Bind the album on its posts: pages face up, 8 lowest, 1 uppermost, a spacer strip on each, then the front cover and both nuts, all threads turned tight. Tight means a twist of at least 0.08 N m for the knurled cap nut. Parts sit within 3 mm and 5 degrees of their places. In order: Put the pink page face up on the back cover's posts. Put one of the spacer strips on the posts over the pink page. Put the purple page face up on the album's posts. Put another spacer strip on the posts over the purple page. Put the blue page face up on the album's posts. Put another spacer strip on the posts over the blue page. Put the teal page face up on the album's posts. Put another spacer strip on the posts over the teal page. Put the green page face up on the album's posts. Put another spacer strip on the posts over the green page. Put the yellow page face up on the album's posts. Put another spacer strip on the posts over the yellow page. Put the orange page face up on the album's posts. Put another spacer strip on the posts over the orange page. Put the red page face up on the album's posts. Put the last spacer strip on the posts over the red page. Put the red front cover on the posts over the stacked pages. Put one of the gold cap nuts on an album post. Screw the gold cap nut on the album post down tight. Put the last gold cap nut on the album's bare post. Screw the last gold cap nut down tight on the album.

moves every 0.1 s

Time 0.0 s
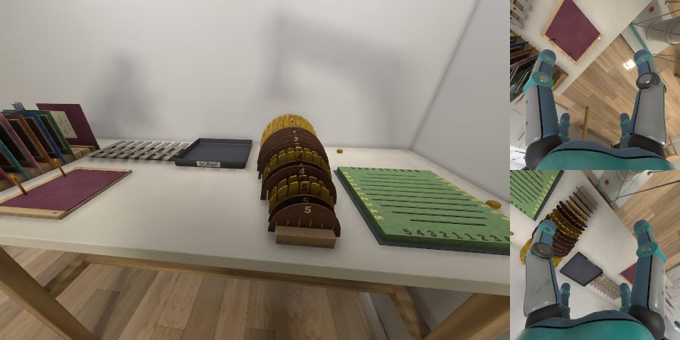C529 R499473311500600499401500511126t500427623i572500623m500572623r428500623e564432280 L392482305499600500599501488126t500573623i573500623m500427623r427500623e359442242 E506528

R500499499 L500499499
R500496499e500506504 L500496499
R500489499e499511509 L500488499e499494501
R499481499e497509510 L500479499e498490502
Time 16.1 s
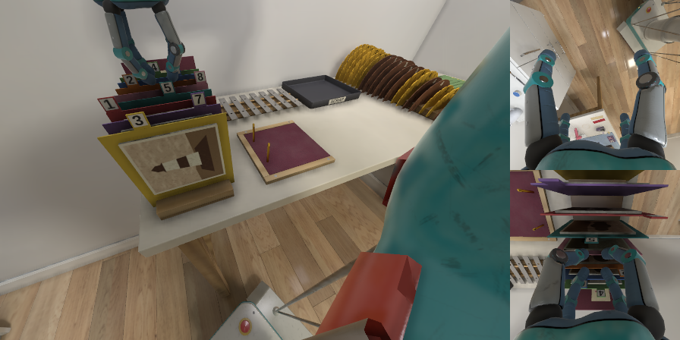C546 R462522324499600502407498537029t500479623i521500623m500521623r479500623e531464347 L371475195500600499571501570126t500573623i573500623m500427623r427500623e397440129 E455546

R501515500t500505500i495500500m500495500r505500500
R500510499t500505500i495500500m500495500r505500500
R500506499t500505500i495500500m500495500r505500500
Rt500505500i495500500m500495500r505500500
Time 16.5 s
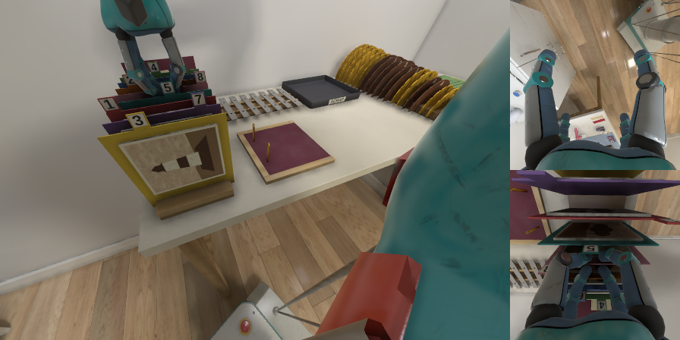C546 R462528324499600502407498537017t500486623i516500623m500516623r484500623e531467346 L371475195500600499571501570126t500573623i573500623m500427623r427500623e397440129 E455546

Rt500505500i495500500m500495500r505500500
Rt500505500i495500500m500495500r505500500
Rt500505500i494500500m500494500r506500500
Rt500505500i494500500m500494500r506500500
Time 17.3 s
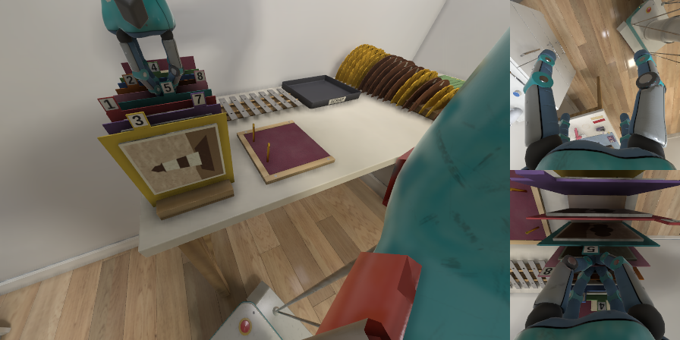C546 R462528324499600502407498537003t500493622i509500624m500509623r491500624e531467347 L371475195500600499571501570126t500573623i573500623m500427623r427500623e397440129 E455546

Rt500528476i460500456m500461459r539500459
R501492500501501500500t500526477m500462460r538500460
R501480500
R506466501500501501500i460500457r538500461
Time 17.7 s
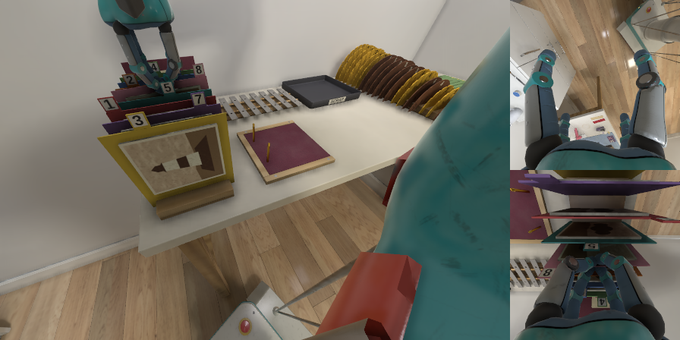C546 R462524324499600502407498537000t500495621i509500624m500508623r492500623e531465347 L371475195500600499571501570126t500573623i573500623m500427623r427500623e397440129 E455546

R516455505498501502500t500525478
R527451510495502503500i460500455
R536453514493503503500
R541457518492504504500
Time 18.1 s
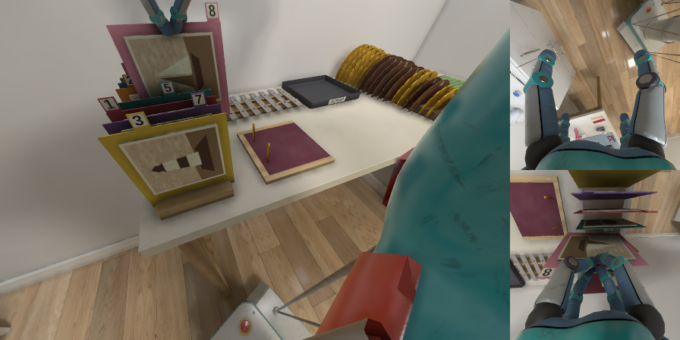C546 R473505328495600495408497540000t500495621i509500624m500508623r493500623e546456349 L371475195500600499571501570126t500573623i573500623m500427623r427500623e397440129 E455546

R544461521490506505500
R543469524486509506500
R540481527482512507500
R535493528480515507500e549497489
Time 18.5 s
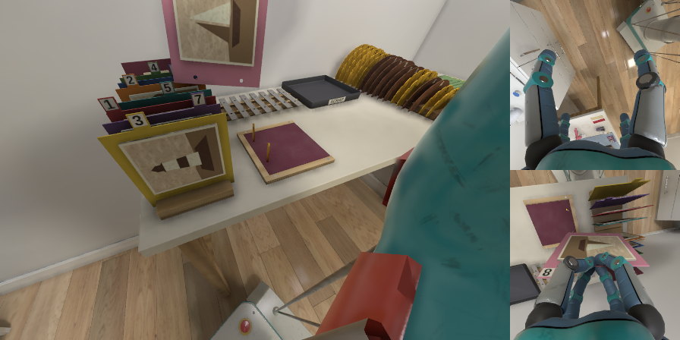C546 R489492337485597480413497550000t500495621i509500624m500508623r493500623e571452348 L371475195500600499571501570126t500573623i573500623m500427623r427500623e397440129 E455546

R529502526480516507500e539500489
R524509524481516506500t500525479i460500453m501462460
R521514523481517506500
R519516522480517506500
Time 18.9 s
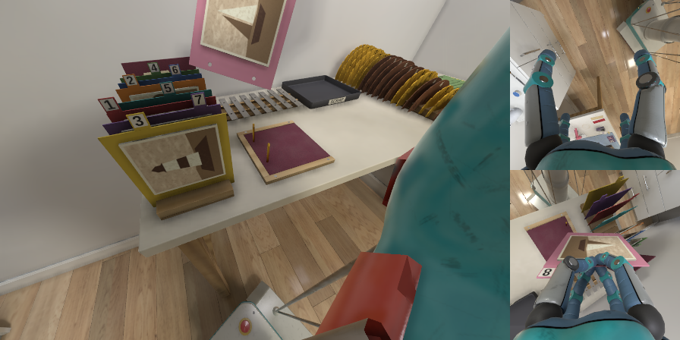C546 R500494348468585458428507569000t500495621i509500624m500508623r493500623e586454343 L371475195500600499571501570126t500573623i573500623m500427623r427500623e397440129 E455546

R518518521480517506500
R518520518481517506500
R519521514481517506500
R521523509481516507500
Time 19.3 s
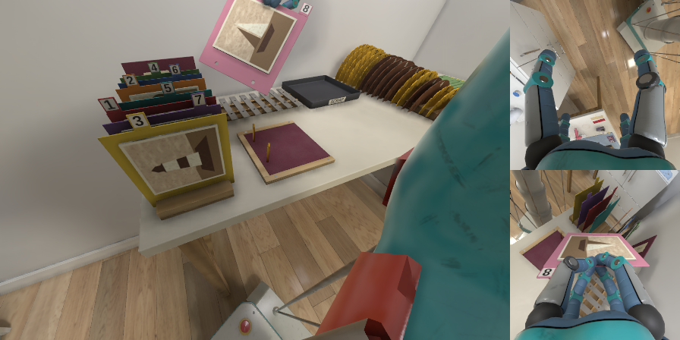C546 R509503357446563445448527581000t500495621i509500624m500508623r493500623e593458340 L371475195500600499571501570126t500573623i573500623m500427623r427500623e397440129 E455546

R522525505481516507500t501524480m501462461
R520523500483515506500e517514491
R516519495487511505500t501524480i459501452m501462460r537501461e518523491
R513515493490508504500e518527489 Le501497499
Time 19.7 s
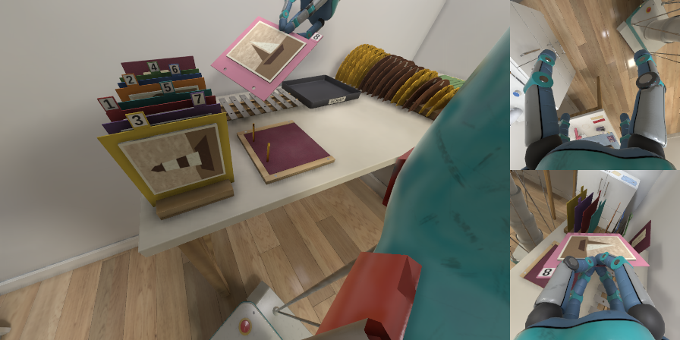C546 R516513358429543445463543582000t500495621i509500624m500508623r493500623e600465336 L371475195500600499571501570126t500573623i573500623m500427623r427500623e397440129 E455546

R513515493491507503500i459501452m501462461r537501462e517527488
R514517491490508504500t501524481i459501452m501462461r537501462e518527486 Le500503499
R517520484488509505500t501524481m501462461r537501462e523529478
R522524478488510505500t501524480i459501451m501462460r537501461e525531474
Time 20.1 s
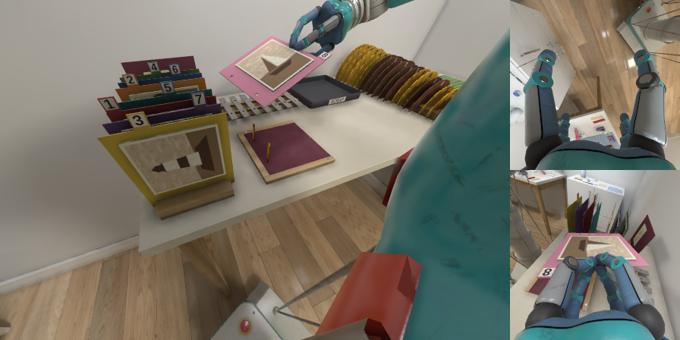C546 R523521353420530449470554579000t500495621i509500624m500508623r493500623e609477329 L371475195500600499571501570126t500573623i573500623m500427623r427500623e397440129 E455546

R525530475487511505500t501524480i459501451m501462460r537501461e527535467
R526534473486512506500t501524481m502462461r537501462e525540461
R524534473486511506500t501524481i459501452m502462461r537501462e520541459
R517529480490508505500t501524481i459501451m502462460r537501462e511535466
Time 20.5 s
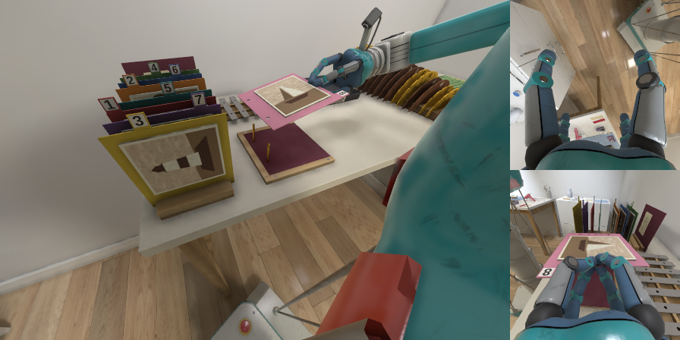C546 R532533344411516458477565572000t500495621i509500624m500508623r493500623e619493313 L371475195500600499571501570126t500573623i573500623m500427623r427500623e397440129 E455546

R510520489494505503500t501524481i459501450m502462460r537501462e504524478
R504509495t501524481i459501450m502462460r537501462e501512490
Rt501524481i459501451m502462460r537501462
Rt501523481i459501451m502462460r537501462
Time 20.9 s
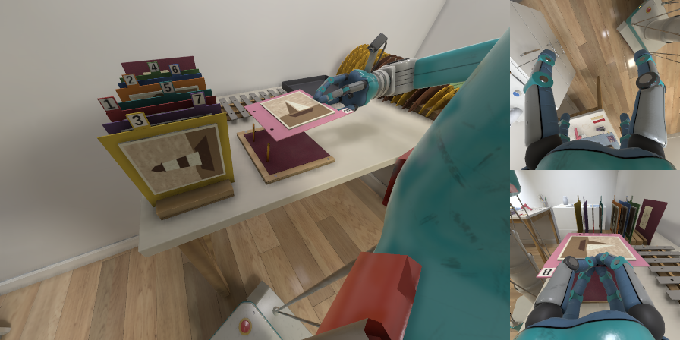C546 R536540340408509463479570568000t500495622i509500624m500508623r493500623e620500307 L371475195500600499571501570126t500573623i573500623m500427623r427500623e397440129 E455546

Rt501523481i459501450m502462460r537501462
R500501500501500499500t501523481i459501450m502462460r537501462
R499506500503501498500t501523481i459501450m502462460r537501462e500505496
R499509499504502498500t501523481i459501450m502462460r537501462e499509493
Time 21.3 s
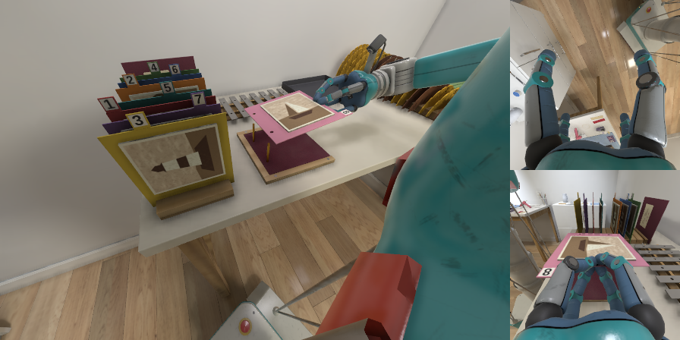C546 R535541340408511463481569570000t500495621i509500624m500508623r493500623e620500307 L371475195500600499571501570126t500573623i573500623m500427623r427500623e397440129 E455546

R500510499t501523481i459501450m502462460r537501462e498510494
R500508500501501499500t501523482i459501450m502462460r537501462e498509495
R499505500t501523482i459501450m502462461r537501463e498509495
R500503500t501523482i459501449m502462460r537501462e498508495
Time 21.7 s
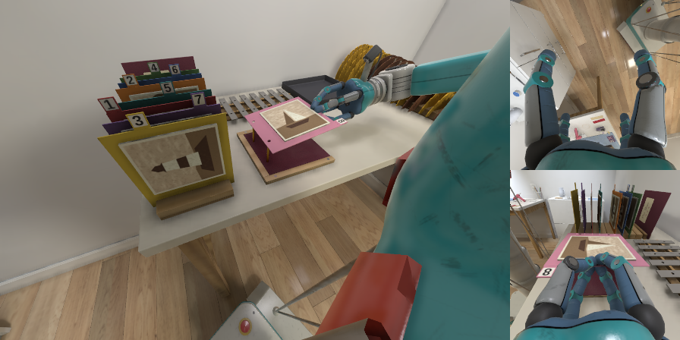C546 R535545340407514465483567572000t500495622i509500624m500508623r493500623e620504304 L371475195500600499571501570126t500573623i573500623m500427623r427500623e397440129 E455546

R500502499t501523482i459501449m502462460r537501462e498508495
R500502500t501523482i459501449m502462460r537501462e497508496
R500503500t501523482i459501449m502462460r537501463e497508496
R500503500t501523483i459501449m502462461r537501463e497508496
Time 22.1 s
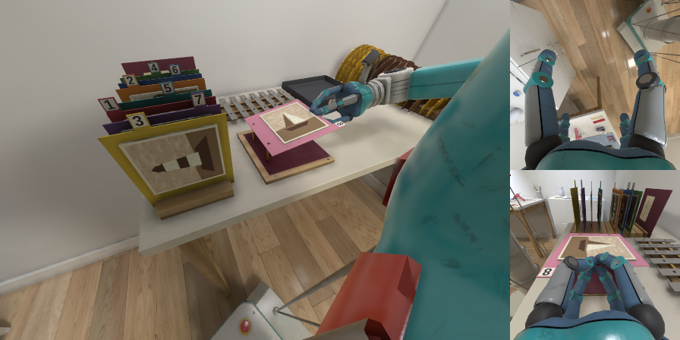C546 R535547340407514466483567572000t500495622i509500624m500508623r493500623e618508303 L371475195500600499571501570126t500573623i573500623m500427623r427500623e397440129 E455546

R501501500t501523483i459501449m502462461r537501463e497507496
R501500500t501522482i459501448m502462460r537501463e498506495
R501500499t501522482i459501448m502462460r537501463e498506495
R500500499t501522482i459501448m502462460r537502463e498507495
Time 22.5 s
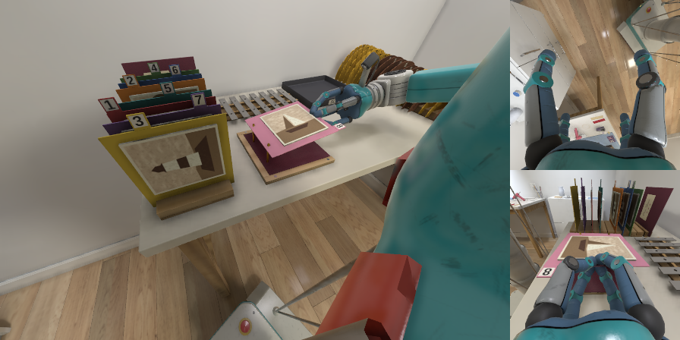C546 R535548340407514465483567572000t500495622i509500624m500508623r493500623e617511301 L371475195500600499571501570126t500573623i573500623m500427623r427500623e397440129 E455546

R499499499t501522483i459501448m502462460r537502463e498506496
Rt501522483i459501448m502462460r537502463e498505497
R499499500t501522483i459501447m502462460r537502463
R500500501t501522483i459501447m502462460r537502463
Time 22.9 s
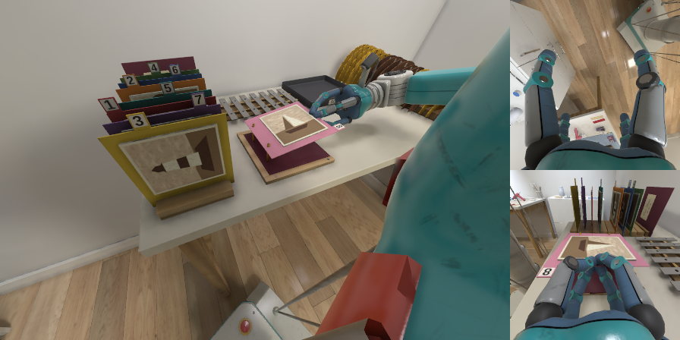C546 R535548340407514465483567572000t500495622i509500624m500508623r493500623e617513299 L371475195500600499571501570126t500573623i573500623m500427623r427500623e397440129 E455546

Rt501522483i459501447m502462460r536502463
R501500500t501522483i459501447m503462460r536502463
R501501500t502522484i459501447m503462461r536502464
R500501499t502522484i459501447m503462461r536502464
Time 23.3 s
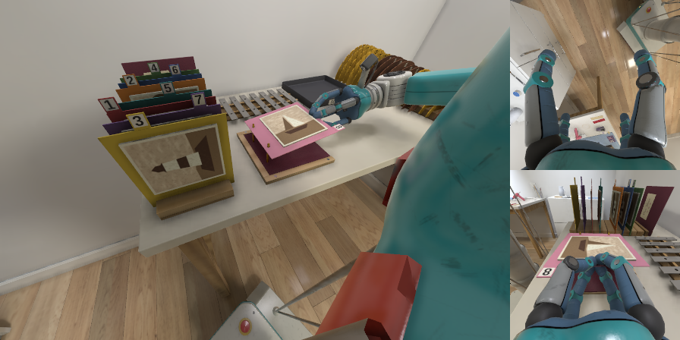C546 R535549340407514465483567572000t500495622i509500624m500508623r493500623e616513300 L371475195500600499571501570126t500573623i573500623m500427623r427500623e397440129 E455546

R500500499t502522484i459501447m503462461r536502464
Rt502522483i459501446m503462460r536502464
Rt502522483i459501446m503462460r536502464
Rt502522483i459501446m503462460r536502464
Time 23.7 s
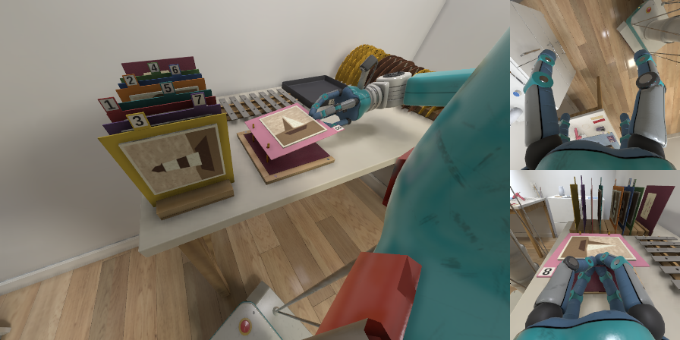C546 R535549340407514465483567572000t500495622i509500624m500508623r493500623e616513299 L371475195500600499571501570126t500573623i573500623m500427623r427500623e397440129 E455546

R500501500501500499500t502521484i459501446m503462460r536502464
R500506499502500497500t502521484i459501446m503462461r536502465
R499510499503500495500t502521484i459501446m503462461r536502465
R499511499503500494500t502521485i459501446m503462461r536502465
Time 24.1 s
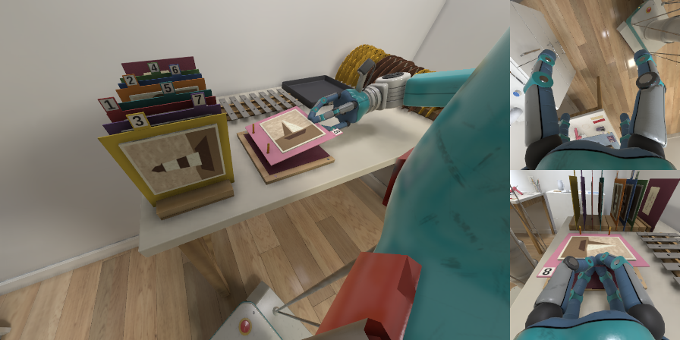C546 R535551340408517466485567573000t500495622i509500624m500508623r493500623e616513300 L371475195500600499571501570126t500573623i573500623m500427623r427500623e397440129 E455546

R499508499502500496500t502521485i459501446m503462461r536502465
R500503500501500498500t502521484i459501445m503462460r536502465
Rt502521484i459501445m503462460r536502465
Rt502521485i459501445m503462461r536502465
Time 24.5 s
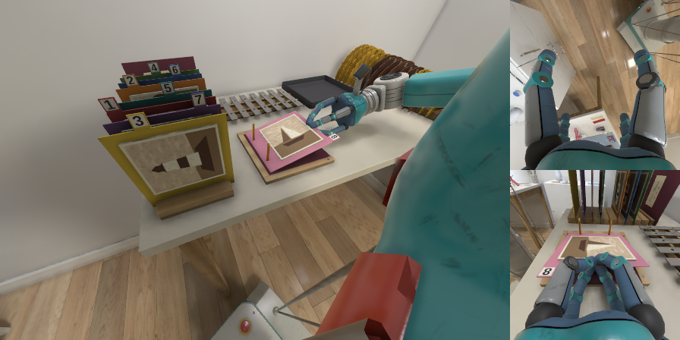C546 R535555340409523466489565575000t500495622i509500624m500508623r493500623e616513300 L371475195500600499571501570126t500573623i573500623m500427623r427500623e397440129 E455546

Rt502521485i459501445m503462461r536502465
Rt501513492i467501471m502473480r525502482
R500499499500500499500t500502499i493500497m501495498r505500498
R499499499500500498500t500499500i501500500m500501500r499500500
